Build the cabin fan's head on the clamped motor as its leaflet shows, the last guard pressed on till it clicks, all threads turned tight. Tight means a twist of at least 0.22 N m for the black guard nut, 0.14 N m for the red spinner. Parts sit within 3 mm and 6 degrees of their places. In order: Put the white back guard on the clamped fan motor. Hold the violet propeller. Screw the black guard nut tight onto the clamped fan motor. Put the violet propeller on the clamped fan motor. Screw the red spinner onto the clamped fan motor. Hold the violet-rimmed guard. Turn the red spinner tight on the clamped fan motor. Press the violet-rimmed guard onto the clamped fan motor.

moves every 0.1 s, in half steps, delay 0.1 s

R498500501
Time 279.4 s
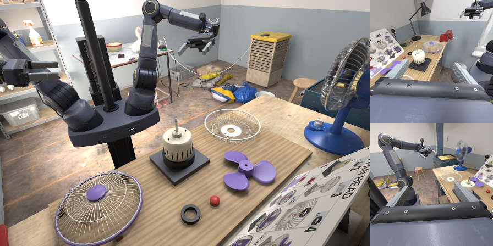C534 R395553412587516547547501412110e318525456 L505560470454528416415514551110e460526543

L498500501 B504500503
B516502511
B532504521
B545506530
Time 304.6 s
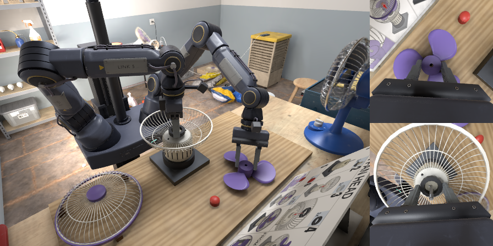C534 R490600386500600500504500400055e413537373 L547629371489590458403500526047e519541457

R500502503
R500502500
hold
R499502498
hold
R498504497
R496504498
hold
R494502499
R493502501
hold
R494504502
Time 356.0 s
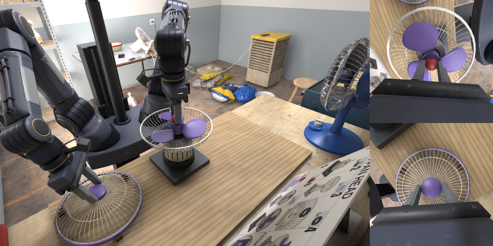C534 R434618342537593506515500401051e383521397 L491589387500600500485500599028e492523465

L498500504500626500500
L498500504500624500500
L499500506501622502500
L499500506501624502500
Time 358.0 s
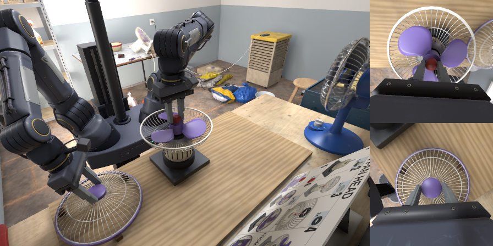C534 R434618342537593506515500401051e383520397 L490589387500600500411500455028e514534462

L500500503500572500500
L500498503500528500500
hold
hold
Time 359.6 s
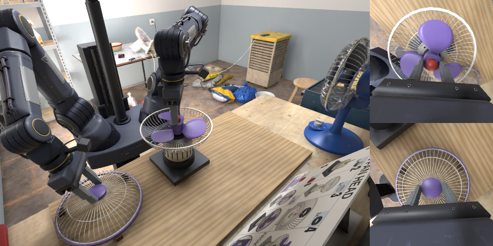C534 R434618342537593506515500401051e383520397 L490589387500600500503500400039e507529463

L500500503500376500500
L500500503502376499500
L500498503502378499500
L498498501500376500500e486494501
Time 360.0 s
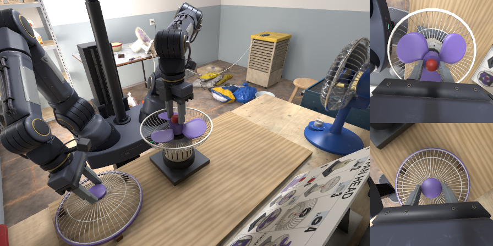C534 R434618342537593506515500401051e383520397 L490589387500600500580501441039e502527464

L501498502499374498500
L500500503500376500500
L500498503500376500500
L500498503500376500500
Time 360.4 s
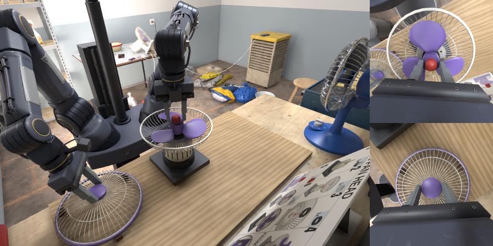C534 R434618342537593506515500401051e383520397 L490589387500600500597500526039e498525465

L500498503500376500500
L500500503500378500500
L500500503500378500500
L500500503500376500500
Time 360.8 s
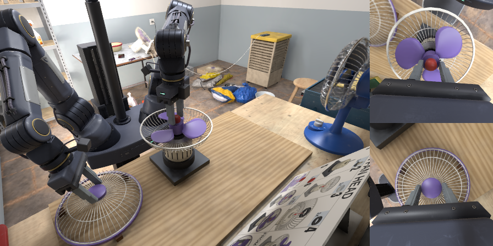C534 R434618342538593506515500401051e383520397 L491589387500600500529500596039e493523465

L500498503502376499500
L500498503502378499500
L500498503499378498500
L500500503499378498500
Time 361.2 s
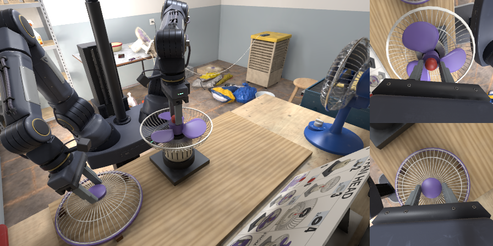C534 R434618342537593506515500401051e383520397 L490589387500600501452499588039e490522465

L500498503500376500500
L498498501500382500461
L498498501500424500500
L500500503499472498500
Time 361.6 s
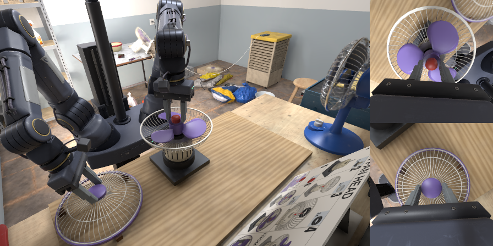C534 R434618342537593506515500401051e383520397 L490589387500600500402499520039e485521464

hold
L500500503500500500500
hold
hold
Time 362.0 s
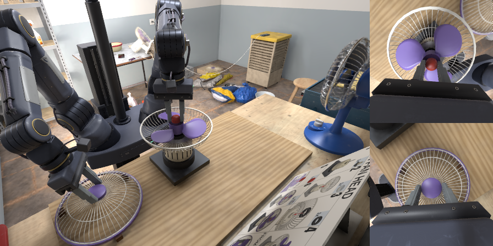C534 R434618342538593506515500401051e383520397 L490589387500600500400500507028e485521464

hold
L500500503500548500500e516504501
L500500503500596500500
L500500503500618500500
L500500503500618500500
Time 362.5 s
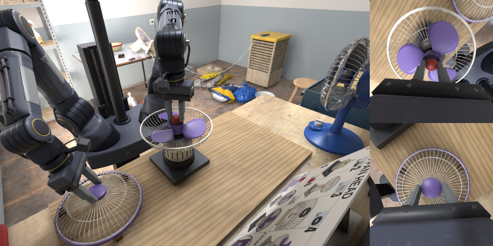C534 R434618342537593506515500401051e383521397 L490589387500600500413500549028e488522465

L500500503500616500500
L500500503500618500500
L498500504501618502500
L498500504501620502500
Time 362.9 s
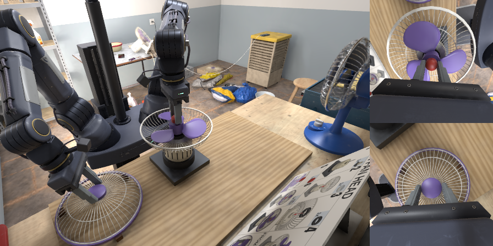C534 R434618342537593506515500401051e383521397 L491589387500600500469500595028e491522465

L498500504501620502500
L498500504501620502500
L499500506501618502500
L499500506501618502500
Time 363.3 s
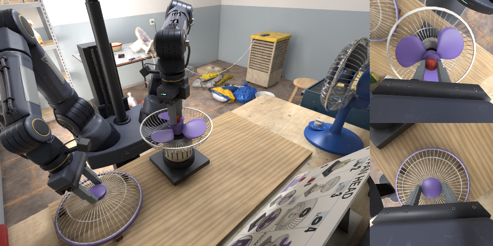C534 R434618342537593506515500401051e383521397 L491589387500600500552500585028e495524465

L499500506501618502500
L499500506501620502500
L499500506500620500500
L499500506500620500500
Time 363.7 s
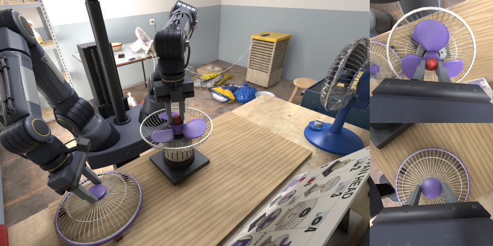C534 R434618342538593506515500401051e383520397 L490589387500600500599500517028e498525465

L499500506501618502500e526514495
L499500506501618502500
L501500504500618500500
L501500504500620500500
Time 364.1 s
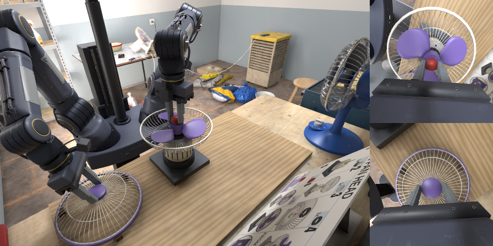C534 R434618342538593506515500401051e383521397 L490589387500600500577500436028e503527464

L501500504500618500500
L501500504500618500500
L501500504500618500500
L501500504500620500500
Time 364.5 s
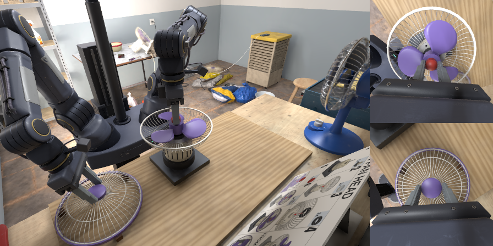C534 R434618342538593506515500401051e383521397 L490589387500600500502500400028e507530464

L501500504500618500500e528520491
L501500504500614500500
L501500504500602500500
L501500504500588500500
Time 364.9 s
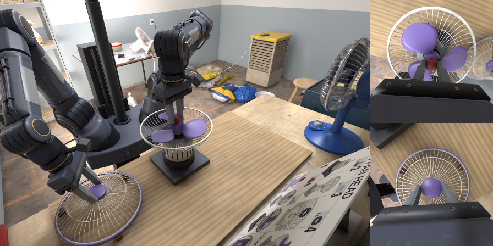C534 R434618342538593506515500401051e383521397 L490589387500600500426500433028e512533462

L500500503500572500500
L500500503500554500500
L500500503500540500500
L500500503500532500500
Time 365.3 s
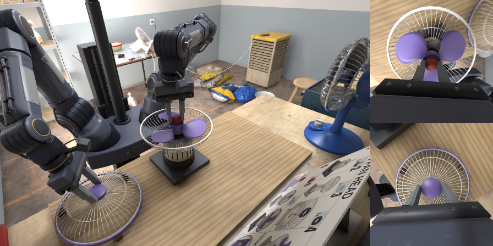C534 R434618342537593506515500401051e383521397 L490589387500600500402500481028e515536461

L500500503500526500500
L500500503500520500500
L500500503500516500500
L500500503500512500500
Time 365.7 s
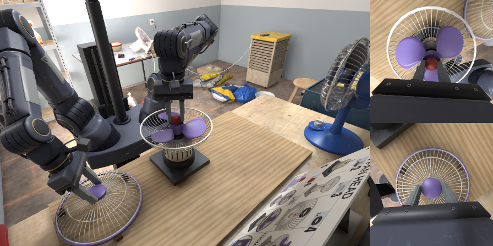C534 R434618342537593506515500401051e383521397 L490589387500600500400500499028e516537460

hold
L500500503500504500500
hold
hold
L500500503500502500514
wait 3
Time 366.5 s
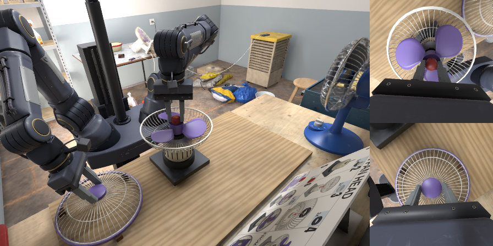C534 R434618342537593506515500401051e383521397 L490589387500600500400500503028e517537460

hold
hold
R500490503 L500490503
R500478503 L500480503
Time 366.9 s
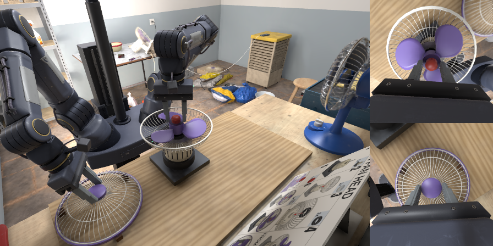C534 R434618342537593506515500401051e383521397 L490590387500600501400500504042e517537460

R500454503 L501460504
R500424503 L505440509499498498500
R500396503 L518432527496488495500
R500380503 L536442553494472492500
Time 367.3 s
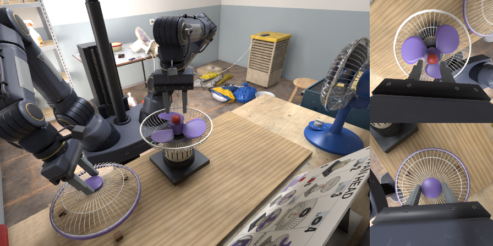C534 R434604342537593505515500401051e375520401 L492578389501600499400501501042e514534463

R511376511 L557458577491458489500
R528382526 L568478591490450487500
R549392540 L574494599487446487500
R567406554502500499500 L575502604485444487500
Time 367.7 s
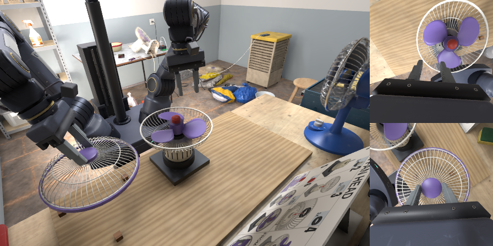C534 R439579346537593505515500401051e368521404 L505573407511599494406508467042e507526488

R579422566 L574506602482444486500
R585438571 L571508599480444487500
R593448575 L573508601479444489500
R594458576 L574506599477446490500
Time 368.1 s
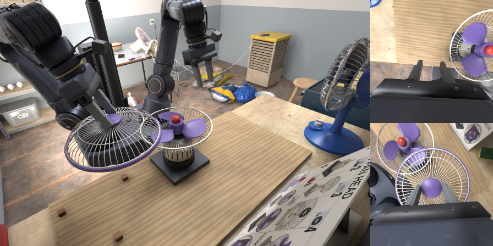C534 R455566358537593506515500401051e371520404 L519575425522597488425509435042e486521505

R597470579500498497500 L569504593475446491500e387502524
R600480580 L560500585477448493500e409504513
R596494578 L546498566479458493500e438506505
R593510575 L531496544486472495500e461504502
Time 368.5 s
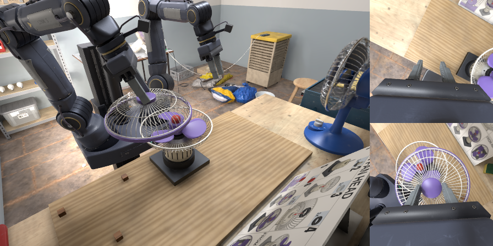C534 R475561374538592506515500401051e382518405 L533575444533592482455499411042e461521511

R581530566 L517496525490484497500
R555550546e536498517 L506498511
R524554522 L500500503
R506546508
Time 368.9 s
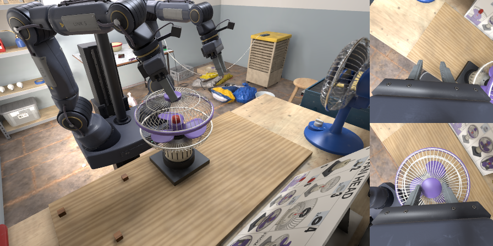C534 R491570387538592506516500401051e394518409 L536575448537591480464494407042e456521512

R497526500 L497498500
R496512501
hold
hold
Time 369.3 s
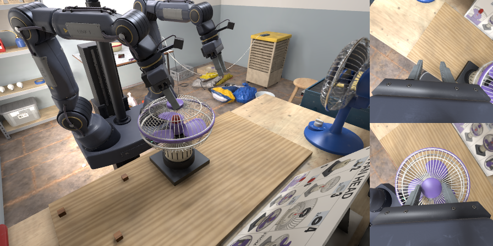C534 R491574387538592506515500401051e394518408 L536575448537591480464494407042e456521512

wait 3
R496498498 L497498500
hold
R496498501
hold
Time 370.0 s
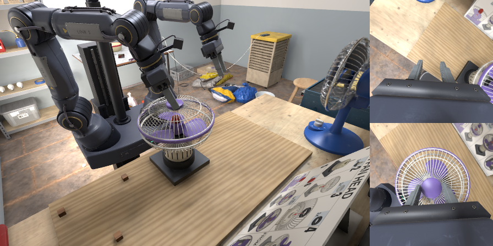C534 R491574386538592506516500401051e394518408 L536575448537591480464494407042e456521512

hold
R498506501
R498518501
R498532501498502501500
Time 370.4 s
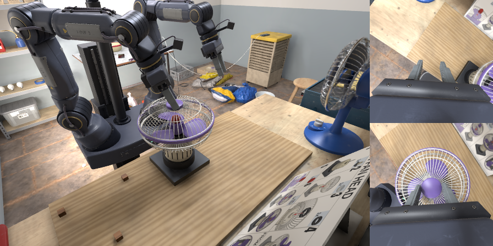C534 R490575387538592506516500401051e394518408 L536575448537591480464494407042e456521512

R498536501
R497532502
R497524502
R497522502
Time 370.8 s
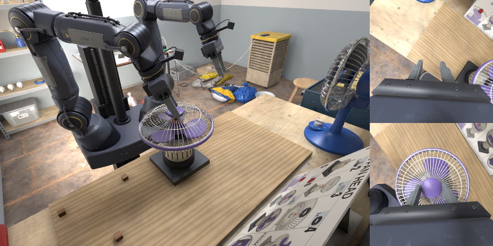C534 R491581387539592505515499401051e394518408 L536575448537591480464494407042e456521512

R497528502
hold
R498524504501500504500 L499500498
hold
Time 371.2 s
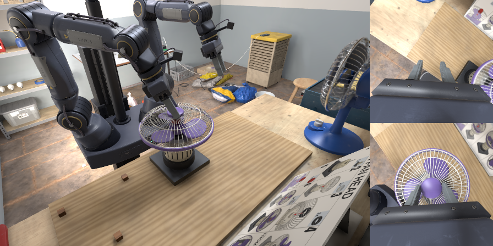C534 R491582386540592505515499401051e394518408 L536575448537591480464494407042e456521512

hold
R497514502
R497506502
R498496504
R498488504
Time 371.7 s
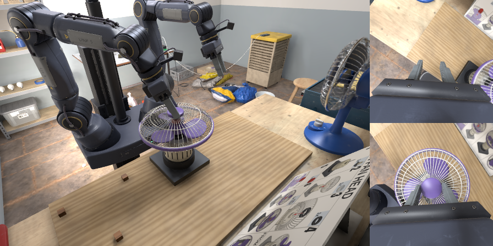C534 R491582386539592505515499401051e394518408 L536575448537591480464494407042e456521512

hold
hold
hold
hold
R497498502500500500500
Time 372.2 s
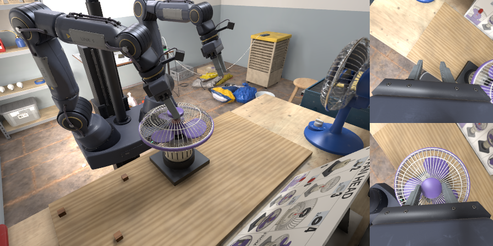C534 R491582386537593505515499401051e395518408 L536575448537591480464494407042e456521512

hold
hold
hold
R498498501
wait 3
R498498501500500500521
hold
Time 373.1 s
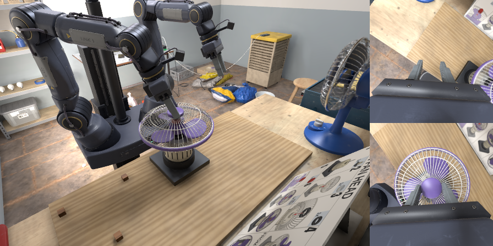C534 R491582386537593505515499401051e395518408 L536575448537591480464494407042e456521512

hold
hold
hold
R494490502502500499500
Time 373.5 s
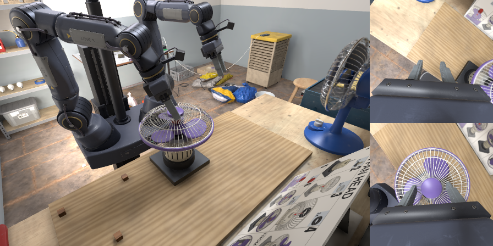C534 R491582386537593505515499401072e395518408 L536575448537591480464494407042e456521512

R488472501
R473452501500500497500
R454436500
R427436501 L497498502
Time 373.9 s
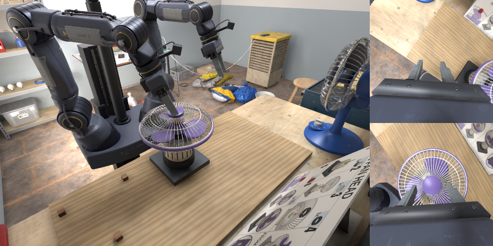C534 R488576387538592505515499401072e392518408 L536575448537591480464494407042e456521512

R398442503
R390454504
R395462505
R421472506
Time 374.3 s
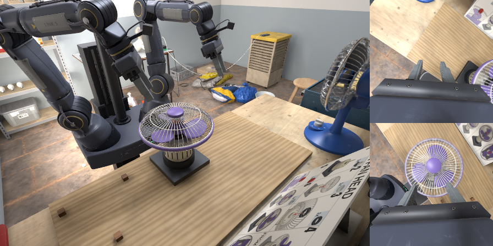C534 R470564387539592505515499401072e373520406 L536575448537591480464494407042e456521512

R448480505
R474490502
hold
hold
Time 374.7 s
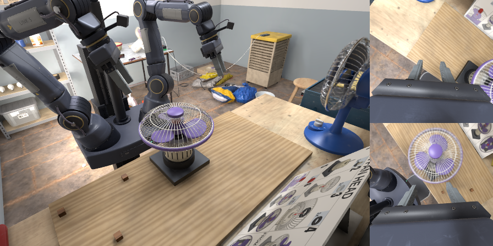C534 R458560387539592505515499401072e361523403 L536575448537591480464494407042e456521512

R498500501
hold
hold
hold
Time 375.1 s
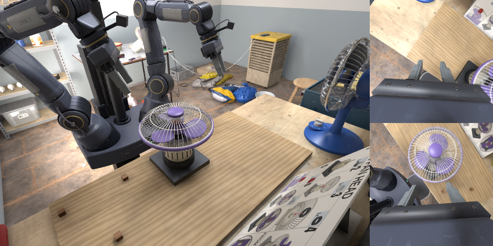C534 R458560387538592505515499401072e361523403 L536575448537591480464494407042e456521512

hold
hold
hold
hold
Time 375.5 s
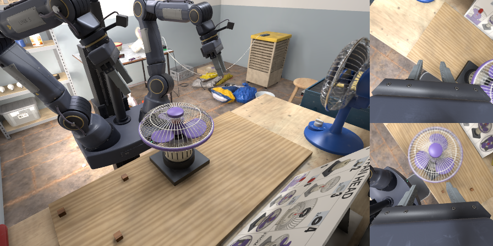C534 R458560387538592505515499401072e361523403 L536575448537591480464494407042e456521512

done
